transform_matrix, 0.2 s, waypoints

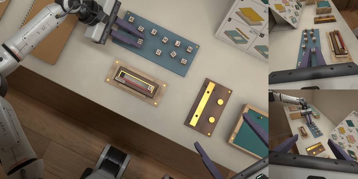R 391 -78 252, 42 69 -59, 85 -53 -1, 128. L 538 231 39, 8 -76 -64, -99 -11 0, 20. Base. Camera 306 126 1303, 8 4 -100, 46 -89 0
right matrix: 0.316 0.851 0.420 0.391 0.501 -0.525 0.688 -0.078 0.806 -0.008 -0.592 0.252; gripper: 0.128
left matrix: 0.066 -0.994 0.085 0.538 -0.642 -0.107 -0.760 0.231 0.764 -0.004 -0.645 0.039; gripper: 0.020
base: 0.000 0.000 0.000

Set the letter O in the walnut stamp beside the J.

right matrix: 0.316 0.851 0.420 0.391 0.501 -0.525 0.688 -0.078 0.806 -0.007 -0.592 0.252
left matrix: 0.065 -0.994 0.086 0.539 -0.642 -0.108 -0.759 0.230 0.764 -0.005 -0.645 0.038
